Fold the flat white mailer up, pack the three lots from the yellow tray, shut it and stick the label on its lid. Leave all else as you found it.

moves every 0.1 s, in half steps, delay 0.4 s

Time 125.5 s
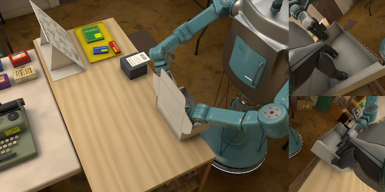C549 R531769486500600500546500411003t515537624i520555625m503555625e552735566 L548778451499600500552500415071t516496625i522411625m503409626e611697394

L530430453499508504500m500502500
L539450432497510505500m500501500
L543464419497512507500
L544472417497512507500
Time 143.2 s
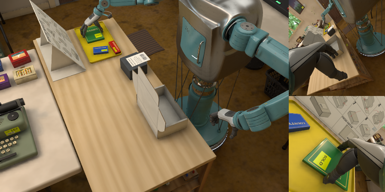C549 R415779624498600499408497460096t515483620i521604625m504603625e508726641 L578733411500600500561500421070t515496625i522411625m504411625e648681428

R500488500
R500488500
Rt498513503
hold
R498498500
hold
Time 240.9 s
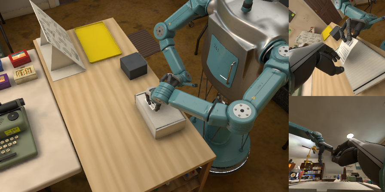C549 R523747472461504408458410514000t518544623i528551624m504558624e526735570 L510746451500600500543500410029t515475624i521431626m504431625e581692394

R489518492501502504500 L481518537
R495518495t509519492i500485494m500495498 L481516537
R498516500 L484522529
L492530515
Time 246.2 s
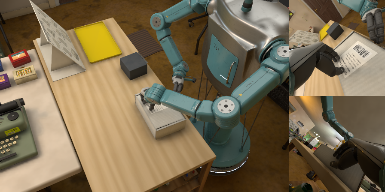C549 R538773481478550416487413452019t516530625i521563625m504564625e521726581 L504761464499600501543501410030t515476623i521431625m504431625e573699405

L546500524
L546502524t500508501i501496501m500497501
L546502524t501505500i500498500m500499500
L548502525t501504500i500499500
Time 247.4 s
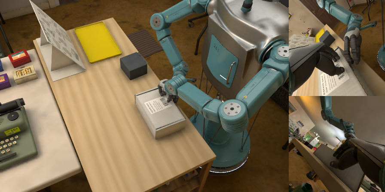C549 R538773481478550416487413452019t516530625i521563625m504564625e521726581 L526761477500600500543500410031t515477624i521430626m504430625e577697399

L461478465
L442488450
L431498441
L426500438
L440506450
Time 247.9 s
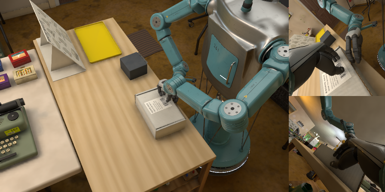C549 R538773481478550416487413452019t516530625i521563625m504564625e521726581 L524759475500600500543500410030t515476624i521430626m504430625e577696399

L468518472
L497522494
L522514511
L535506519
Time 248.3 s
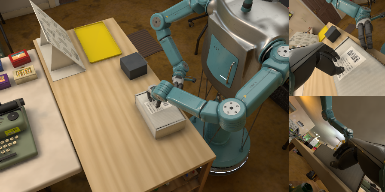C549 R538773481478550416487413452019t516530625i521563625m504564625e521726581 L510758463500600501543500409030t515476624i521430626m504430625e575697401

L544506524
L546506524i500501500
L548504523
L548504525
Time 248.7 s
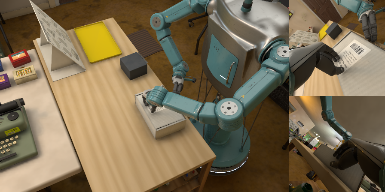C549 R538773481478550416487413452019t516530625i521563625m504564625e521726581 L507761461500600500543500410030t514476624i521430626m504430625e575698402

L546504526
L546504526t502500500
L548504523t501500500
L537504519i500499499e507494493
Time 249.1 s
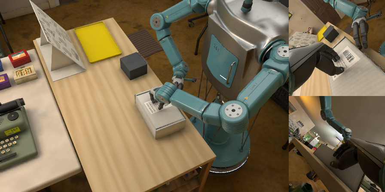C549 R538773481478550416487413452019t516530625i521563625m504564625e521726581 L516761465500600500543500410030t514476624i521431626m504430625e578697398

L520502511
Lt501501500i500499500
L500502500
hold
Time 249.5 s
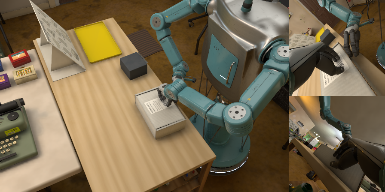C549 R538773481478550416487413452019t516530625i521563625m504564625e521726581 L526761470500600500543500410030t515475624i521431626m504430625e581697396

L487494496
L466482491m500501500
L441478482
L418488478t499500500
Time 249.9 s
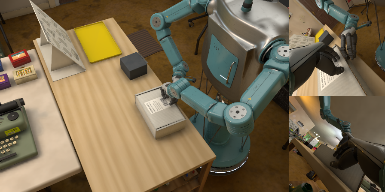C549 R538773481478550416487413452019t516530625i521563625m504564625e521726581 L529762472500600500543500410030t515476624i521430625m504430625e581696395

L420502477
L441514484
L475518494
L509514507
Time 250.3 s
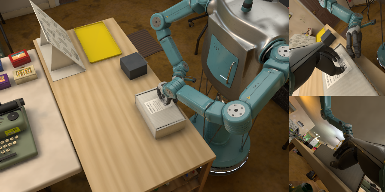C549 R538773481478550416487413452019t516530625i521563625m504564625e521726581 L522759470500600500543500410030t516476624i521430625m504431625e579695397

L531508518
L542506522t501500500m500499500
L546506522
L546506524t502500500
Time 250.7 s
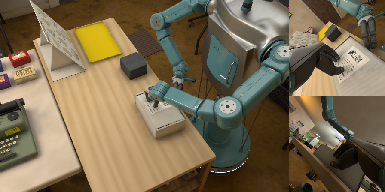C549 R538773481478550416487413452019t516530625i521563625m504564625e521726581 L509761467501600501542500409030t515476624i521430625m504431625e574698403

L548506525
L548508523e507494491
L537506519
L520506509t502500501
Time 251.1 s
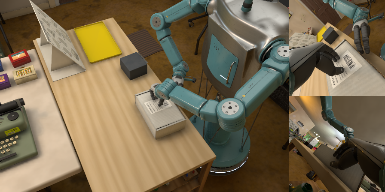C549 R538773481478550416487413452019t516530625i521563625m504564625e521726581 L517761471500600500543500410030t514476624i521431625m504431625e576697401

hold
hold
Lt503501500
R501498506 L506492497t503501500
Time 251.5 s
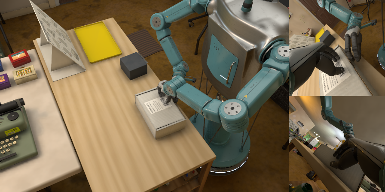C549 R538773481478550416487413452019t516530625i521563625m504564625e521726581 L525762475499600500543500410030t514475624i521431625m504431625e577696399

R507496519 L507468493
R511492531 L509450476500496500500t500501500
R513488534500500502500 L513452452500492500500t499500500
R505484538e496478529 L516462427500488500500
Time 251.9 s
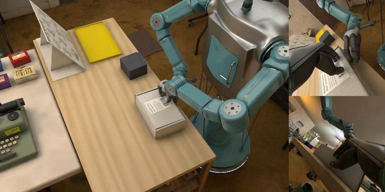C549 R538773481478550416487413452019t516530625i521563625m504564625e521726581 L526762475500600500543500409030t515475624i521430625m504430625e577696399

R492476544500500500500e493466537 L518470413500486500500
R481468549e500460553 L519472408502484500500
R476464554e510456565 L519474406500484500500t499500500
R473462552 L519474406500484498500
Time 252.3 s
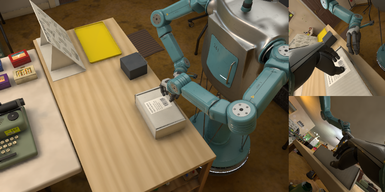C549 R541771487478550416488413452019t516530625i521563625m504564625e522725586 L528752468500600500546500411031t516476624i521430625m504430625e582691394

R471462553 L519474406500484498500
R471462553 L519476406500484500500
R471462553 L519476408498484500500
R471462551 L517474409498484498500
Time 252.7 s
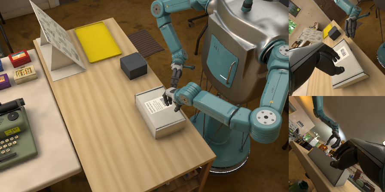C549 R537764498478550416487414451019t516530625i521563625m504564625e522716597 L532746448499600500556501417031t515476624i521430625m504430625e597687383

R471462551e534450554 L517474407500484498500
R478470542 L514480427500488500500
L507490465500494500500
hold
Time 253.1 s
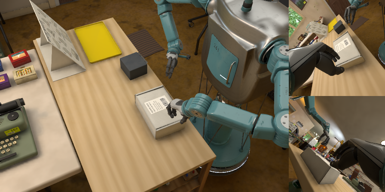C549 R530755510478550416487414451019t516530625i521563625m504564625e525705609 L536741428499600500566501425031t515476624i521430625m504430625e612684378

hold
R500500500
R503492504t499495499i500506500m500505500 L512498500t500506500i500494500m500494500
R507478509t499489499i500511500m500511500 L528492500t500511500i500489500m500489500
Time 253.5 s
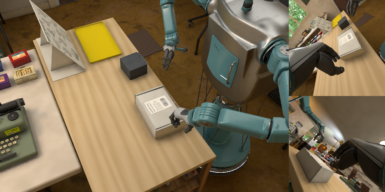C549 R527750517478550416487413451019t516530625i521563625m504564625e531696617 L538737416500600501571501430031t515476624i521430625m504430625e621683376

R512468512t500485500i500516500m500515500 L542486500t500516500i500484500m500484500
R514464512t500483500i500517500m500517500 L547486501t500518500i500483500m500483500
R514466512t500482500i500517500m500517500 L544486500t500518500i500483500m500483500
R512466512t500482500i500517500m500518500 L544486500t501516500i500484500m500483500
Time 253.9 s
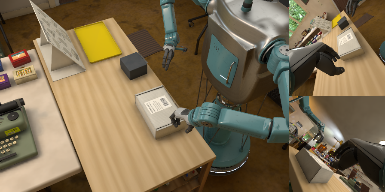C549 R527749517478550416487413452024t515527624i521566625m504566625e531696618 L539737416500600500571500430037t515479625i521427625m504427625e622683376

R512466512t500482500i500517500m500518500 L544486500t500515498m500485500
R512466512t500484499i500512500m500516500 L544486500t500509498i500492498
R509474509i500508499 L535488501
R505486505i500504499 L516494502i500497499
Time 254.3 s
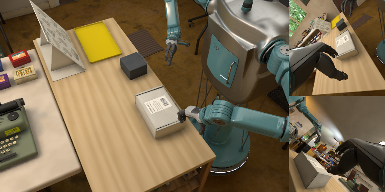C549 R530742520478550416487414451066t515507624i521588626m504588625e536691622 L549734416500600500571500430080t515501625i521405626m504406625e631681376

hold
hold
hold
hold
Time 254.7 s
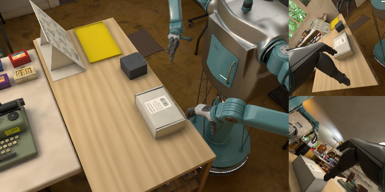C549 R533735522478550416487413452096t515489623i522604625m504606625e542685626 L557731416500600500571501430096t515512623i521398625m504394625e640680376

hold
hold
hold
hold
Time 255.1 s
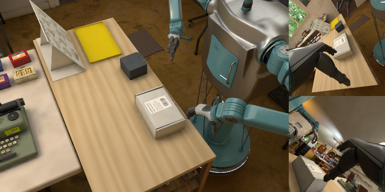C549 R533735522478550416487413452096t515488623i522605625m504606625e542685627 L557731416500600500571500430096t515512623i521394624m504394625e641680376

hold
hold
hold
hold
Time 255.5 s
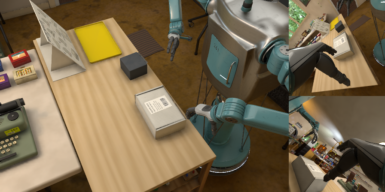C549 R533735522478550416487413452096t515488623i522605625m504606625e542685627 L557731416500600500571500430096t515512623i521394624m504394625e641680376

hold
hold
hold
hold
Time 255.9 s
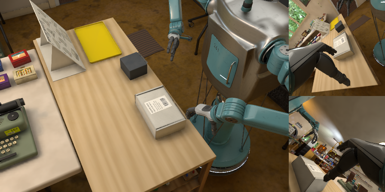C549 R533735522478550416487413452096t515488623i522605625m504606625e542685627 L557731416500600500571500430096t515512623i521394624m504394625e641680376

done
